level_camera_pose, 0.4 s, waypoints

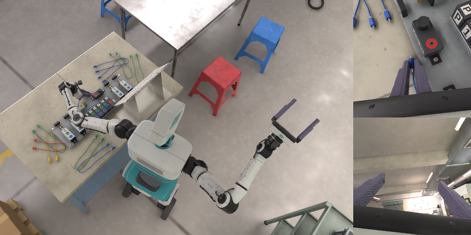R 701 1134 608, 57 -62 53, 78 23 -57, 128. L -453 1978 1115, 42 85 31, 57 1 -82, 13. Base. Camera 1995, 9 90 43, 99 -10 0
R675784402557438553578523443128 L387995529542585531557501418013 B500500500

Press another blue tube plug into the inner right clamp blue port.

R675783402558438553578523442128 L387990528543585530557500418000
